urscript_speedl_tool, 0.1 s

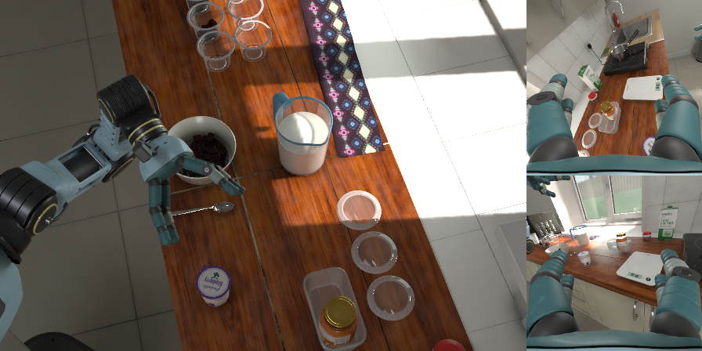R -262 1178 134, 71 7 70, 68 14 -72, 112, tips 19 -66 131, 19 66 131, -19 66 131, -19 -66 131. L -123 1012 521, 56 29 -77, -80 43 -42, 112, tips 19 66 131, 19 -66 131, -19 -66 131, -19 66 131. Camera 2240, -2 86 50, 100 3 0

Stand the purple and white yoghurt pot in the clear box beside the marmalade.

speedl(in_tool([-0.004, 0.005, 0.002, 0.00, 0.00, 0.00]), a=5) # right
rq_move(0) # right
set_thumb([0.000, 0.000, 0.000]) # right
set_index([0.000, 0.000, 0.000]) # right
set_middle([0.000, 0.000, 0.000]) # right
set_ring([0.000, 0.000, 0.000]) # right
speedl(in_tool([-0.005, 0.002, -0.008, -0.06, -0.06, -0.07]), a=5) # left
rq_move(0) # left
set_thumb([0.000, -0.065, 0.000]) # left
set_index([0.000, 0.065, 0.000]) # left
set_middle([0.000, 0.065, 0.000]) # left
set_ring([0.000, -0.065, 0.000]) # left
